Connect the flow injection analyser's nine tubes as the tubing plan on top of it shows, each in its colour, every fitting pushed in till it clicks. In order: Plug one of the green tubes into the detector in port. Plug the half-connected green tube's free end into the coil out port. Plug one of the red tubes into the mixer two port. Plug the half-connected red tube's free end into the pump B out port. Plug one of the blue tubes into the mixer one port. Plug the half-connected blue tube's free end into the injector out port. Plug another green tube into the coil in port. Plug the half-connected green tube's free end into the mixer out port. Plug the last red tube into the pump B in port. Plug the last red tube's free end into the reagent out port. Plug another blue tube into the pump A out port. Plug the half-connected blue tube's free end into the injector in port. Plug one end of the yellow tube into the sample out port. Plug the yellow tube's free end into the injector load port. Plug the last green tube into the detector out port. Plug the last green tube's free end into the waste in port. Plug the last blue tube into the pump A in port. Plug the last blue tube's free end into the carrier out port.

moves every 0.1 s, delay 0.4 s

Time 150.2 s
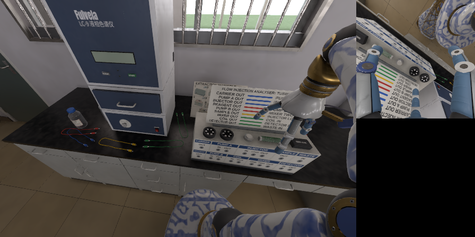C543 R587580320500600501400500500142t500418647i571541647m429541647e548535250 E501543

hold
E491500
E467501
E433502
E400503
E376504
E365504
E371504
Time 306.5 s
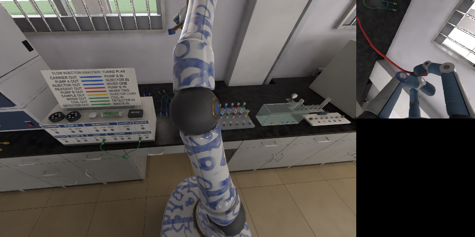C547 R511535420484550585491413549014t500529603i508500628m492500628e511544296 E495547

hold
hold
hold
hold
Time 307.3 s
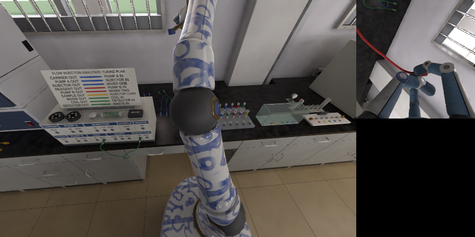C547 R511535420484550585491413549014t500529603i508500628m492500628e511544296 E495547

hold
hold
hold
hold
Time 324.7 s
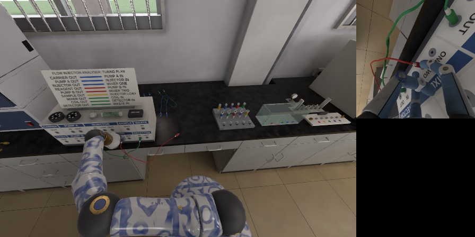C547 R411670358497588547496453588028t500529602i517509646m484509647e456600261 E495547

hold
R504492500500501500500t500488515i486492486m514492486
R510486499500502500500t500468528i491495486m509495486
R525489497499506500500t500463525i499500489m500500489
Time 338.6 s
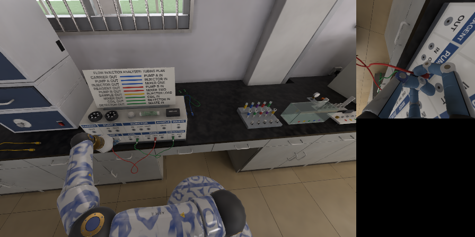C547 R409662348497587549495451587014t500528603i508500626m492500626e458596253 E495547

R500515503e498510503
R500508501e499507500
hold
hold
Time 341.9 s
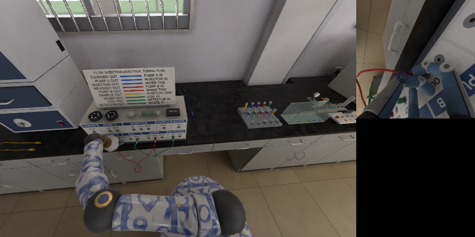C547 R407678358497588547494453588014t500528603i508497624m491497624e455605265 E495547

hold
R501500508
R500500503
R500500498
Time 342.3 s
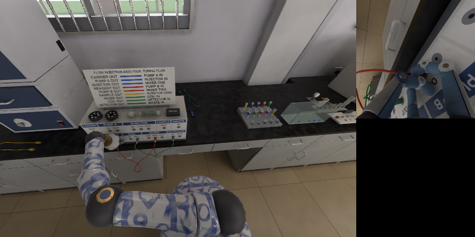C547 R407678361497588547494453588016t500528603i508495622m491495622e455605267 E495547

R500500495
R501500495t500500498
R501500496
hold
hold
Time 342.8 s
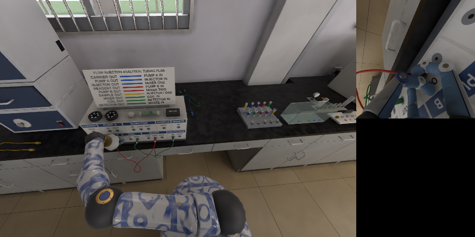C547 R407677359497588547494453588015t500528603i508496623m491496623e455605266 E495547

hold
Rt500500501i505503507m495503507
Rt500500502i514509510m486509510
Ri514511510m487512510
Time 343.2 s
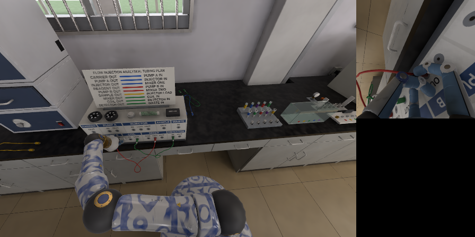C547 R407678358497588547494453588013t500528601i508500626m492500626e455604264 E495547

Ri514513508m486514508
Ri500503505m500503505
Rt500500498i492496502m508496502
Ri492495503m508495503
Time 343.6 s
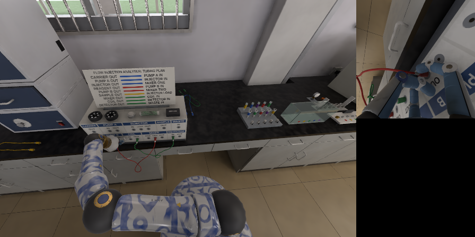C547 R407677358497588547494453588025t500528602i515505633m484505633e455604264 E495547

Ri493496502m507495502
Ri497499503m503498503
Ri500500504m501500504
Rt500500501i502501504m498501504
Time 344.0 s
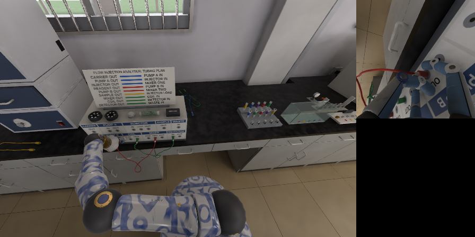C547 R407678358497588547494453588030t500528602i517510640m482510640e455604264 E495547

Rt500500502i502501503m498501503
hold
hold
R500500500
hold
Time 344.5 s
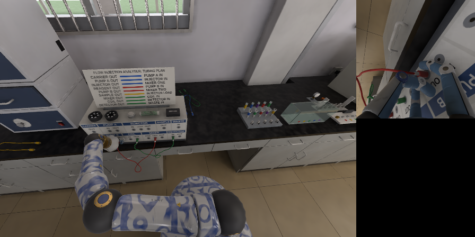C547 R407678358497588547494453588027t500528602i516509646m484509646e455604264 E495547

hold
R500493499
R500486497e501495495
R500482494e501493493
R501480493e502490492
R501479491e503488491
R500480490e503489490
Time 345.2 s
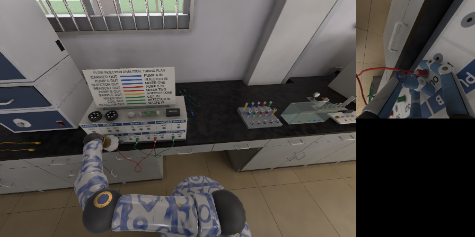C547 R407676357497588547494453588028t500528603i516509646m484509646e455604264 E495547

R500487493e502493494
R501495498e501498498
hold
hold
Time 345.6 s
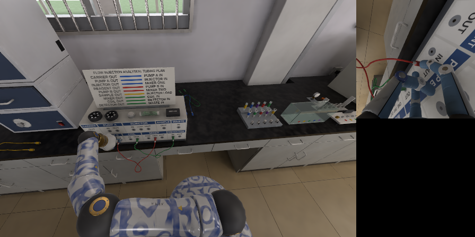C547 R407668354497588547494453588028t500528603i516509646m484509646e456600260 E495547

R505496498500494500500t500489515i486492486m514492486
R510492496500488500500t500468527i491495486m509495486
R516488494500483500500t500465525i500500489m500500489
R520486494500479500500t500471514i509505496m491505496
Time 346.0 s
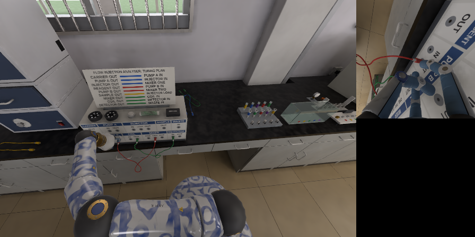C547 R407665353497588547494453588028t500528603i516509646m484509646e457598259 E495547

R523484493500475500500t500478510e522451498
R524483492499473500500t500486505e527448506
R524483492499473499500t500494501
R524483492500473499500
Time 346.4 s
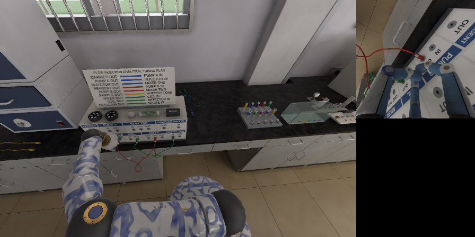C547 R411662351490588546481453586001t500506623i509503634m491503634e460590255 E495547

R524483492500473499500
R523483492499473499500
R523483493499473499500e536469523
R523483493499472500500e534475520
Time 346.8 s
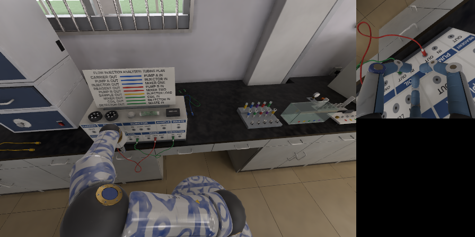C547 R420656348472588539450452573019t500482633i515508632m484508632e471568258 E495547

R523483493499473500500e530481518
R523483494499473499500e527485516
R523483494499473499500e523489514
R523483493499472500500e519492512
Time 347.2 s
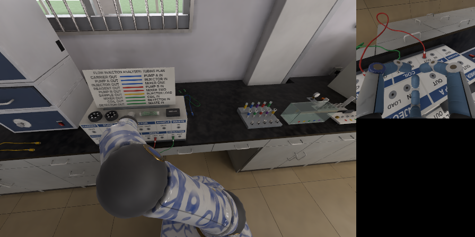C547 R431647344458588524424452543020t500482633i516509632m484509632e488550267 E495547

R522483493499472500500
R522483494499472499500
R523482494499472499500
R523483494499473499500
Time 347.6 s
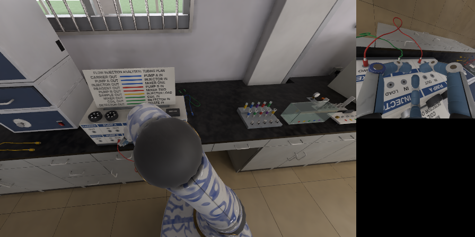C547 R439641341453588508413452514020t500482633i516509632m484509632e500543274 E495547

R522483494499473500500
R522483494499472499500
R521483493499472499500e498502507
R521483493499473499500e497502506
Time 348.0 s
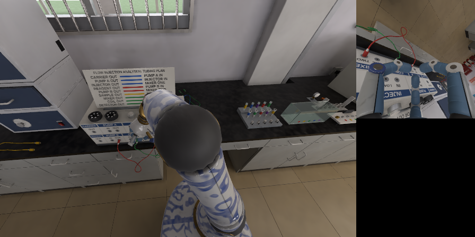C547 R450632337454588486416452474020t500482633i516509632m484509632e507541278 E495547

R522483493499473499500e498502507
R523483493499472499500
R522484493499472499500
R521484493499473499500
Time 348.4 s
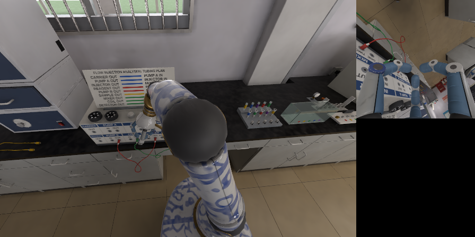C547 R460625333462588470433452443020t500482633i516509632m484509632e510540281 E495547

R520484493499474499500
R519485494499476499500
R516487495499480499500
R511490496499485499500
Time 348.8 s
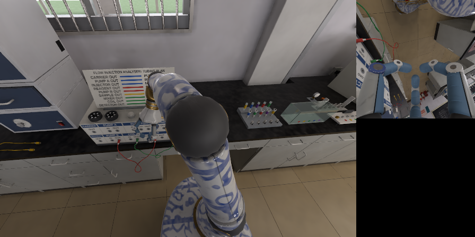C547 R470617330477588458461452421020t500482633i516509632m484509632e511540283 E495547

R506495498499492499500
hold
hold
hold
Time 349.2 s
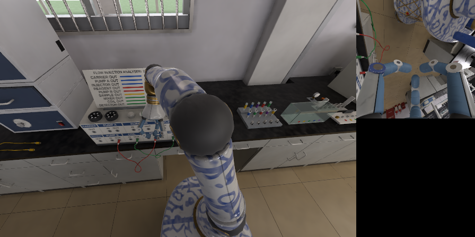C547 R477612327491588453486452413020t500482633i516509632m484509632e512540284 E495547

hold
B503497500
B510491500
B517484500
B523478500
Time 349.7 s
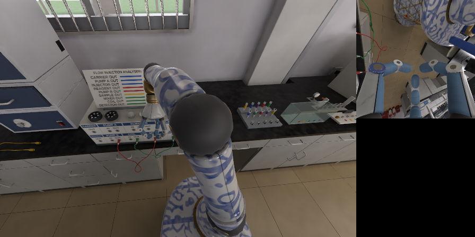C547 R479611327495587452492451413020t500482633i516509632m484509632e512540284 E495547

B529472500
B533467500
B538462500
B542459500
